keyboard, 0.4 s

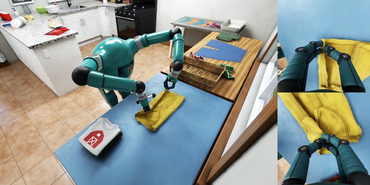R 32 712 627, 19 97 15, 31 9 -95, 0, tips 0 -2 145, 12 2 147, -12 -1 145. L 226 747 896, -17 97 16, 71 23 -66, 0, tips 0 7 147, 12 -9 148, -12 -9 147. Base. Camera 1574, -2 66 75, 100 3 0

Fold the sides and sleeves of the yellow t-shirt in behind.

R> d10 f13 s10 i1 e11 j6 L> d4 f4 s4 i1 j1
